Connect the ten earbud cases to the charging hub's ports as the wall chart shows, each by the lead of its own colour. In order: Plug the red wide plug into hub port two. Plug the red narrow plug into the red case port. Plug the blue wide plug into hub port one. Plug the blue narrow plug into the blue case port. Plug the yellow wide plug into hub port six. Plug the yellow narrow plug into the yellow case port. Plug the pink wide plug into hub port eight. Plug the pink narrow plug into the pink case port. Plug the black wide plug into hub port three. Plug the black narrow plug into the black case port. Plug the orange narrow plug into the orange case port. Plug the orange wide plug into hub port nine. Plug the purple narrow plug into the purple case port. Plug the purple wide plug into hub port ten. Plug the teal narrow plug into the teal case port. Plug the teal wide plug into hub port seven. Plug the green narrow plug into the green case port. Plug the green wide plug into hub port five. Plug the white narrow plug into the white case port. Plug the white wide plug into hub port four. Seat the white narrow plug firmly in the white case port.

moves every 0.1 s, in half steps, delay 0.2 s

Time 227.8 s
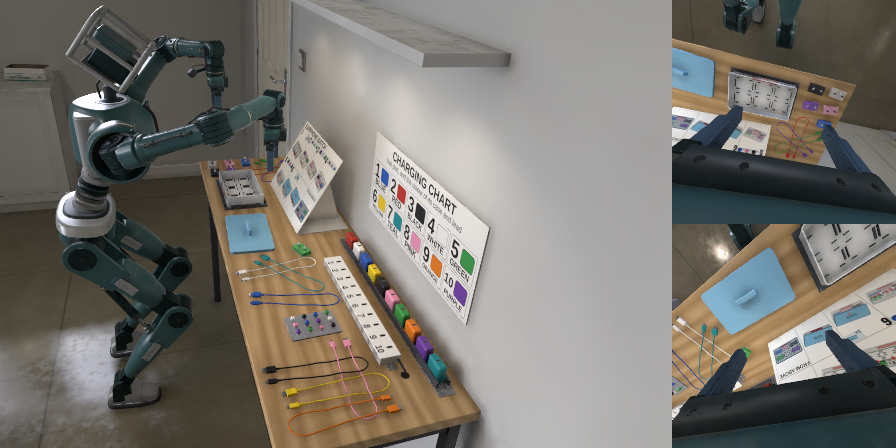C529 R457673657500600500504500600110e424621591 L397650723500600501469499595110e341607772

B505512499
B503507499
hold
hold
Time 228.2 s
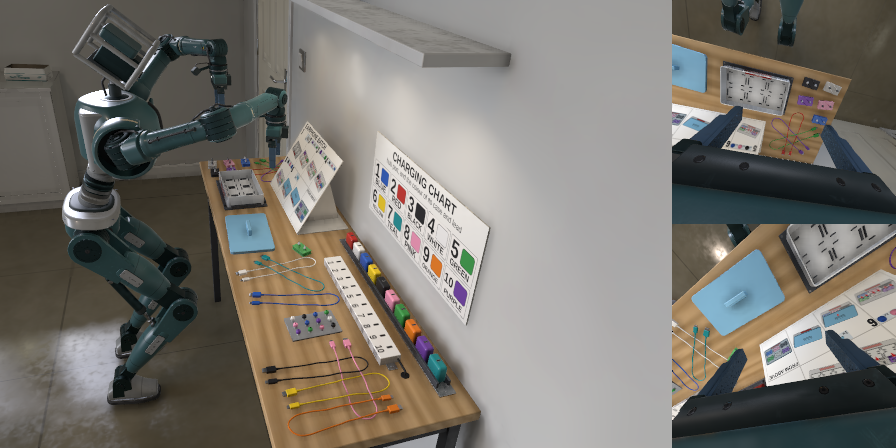C529 R458673663500600500504500600110e425621596 L399650730500600501470499595110e342607777

hold
hold
hold
R499536498500518500460 L524516514502500499460
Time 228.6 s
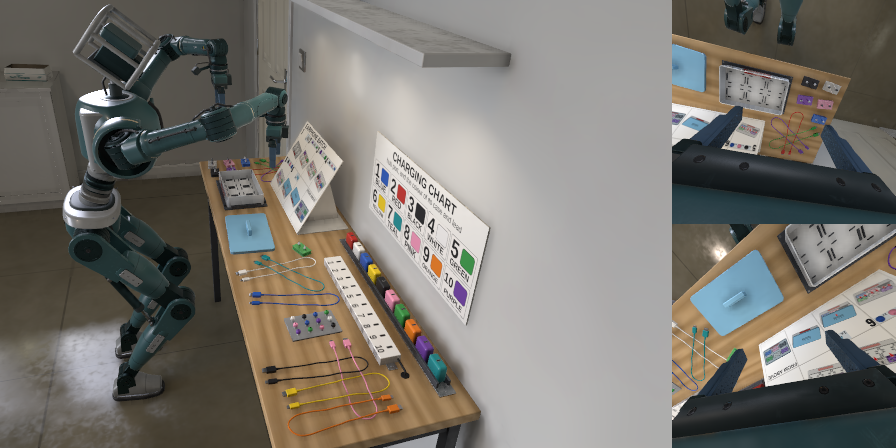C529 R458673663500600500504500600110e425621596 L399650730500600501470499595110e342607777

R500568496500536500460 L550534531501500497460
R501578497500538500460 L577552545501500495460
R501558497500528500460 L590560554503500489460e533526501
R497532499500516500460 L596566557504500486460e534526499
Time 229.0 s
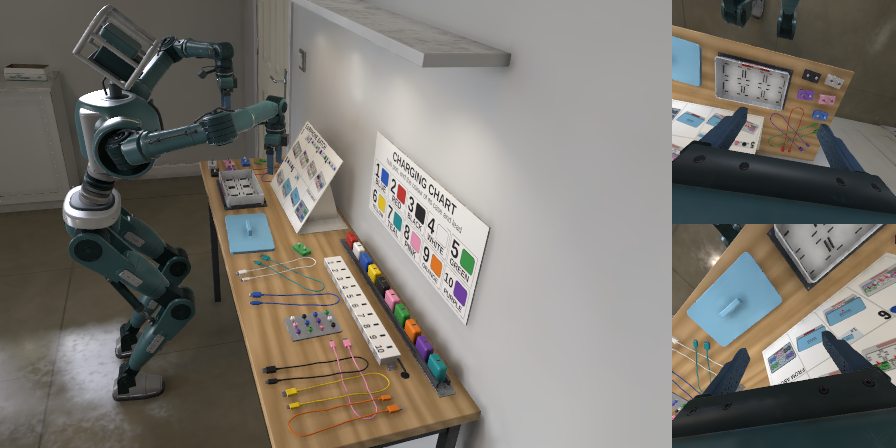C529 R458683663500600500523500597092e426625595 L408656735501600501469499595089e346611778

R500512500500506500460 L597568559504500484460e536530498
R500502500500500500460 L597570559506500483460e536534498
R500500500500498500460 L600572560507500480462e537536497
R500498500500500500463 L599572558507500477500
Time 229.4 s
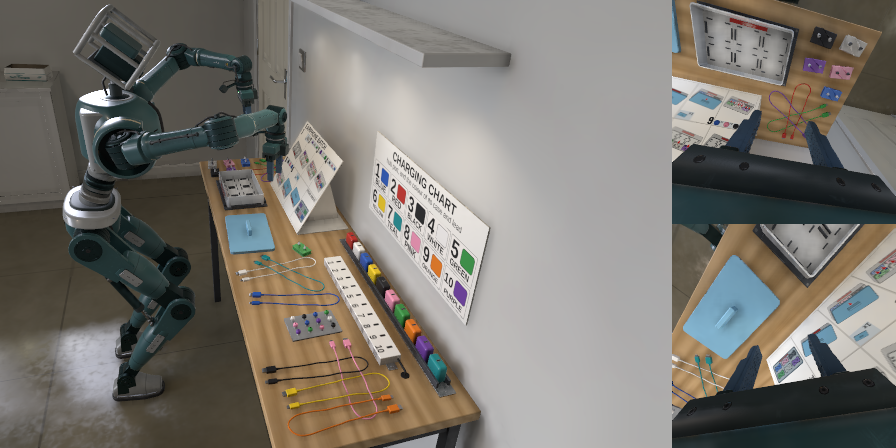C529 R458688663500600500530500595056e426626595 L428671747511599504469500595053e354617777

R500500500 L596572557507500477500
L596574557507500477500
L596576557508500474500
L592580555508500474500
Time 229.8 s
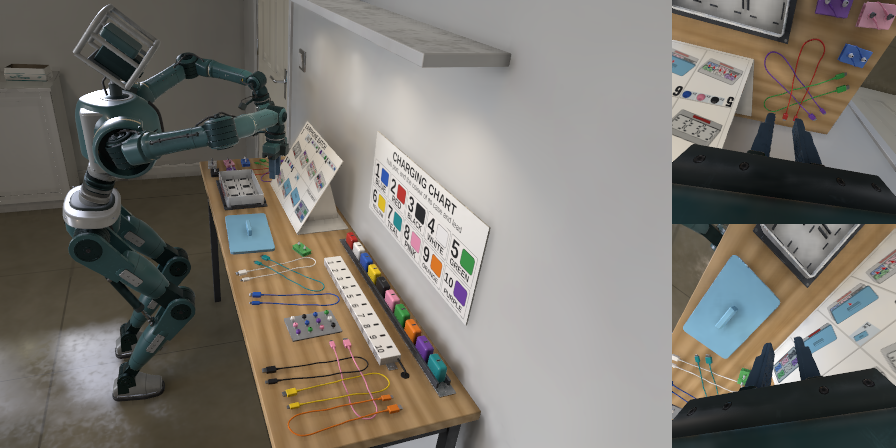C529 R458687663500600500530500595020e426626595 L448686759526596509469500595024e362626776

L589584553508500474500
L585588550508500474500
L576590543507500477500
L556586532506500483500e535556473
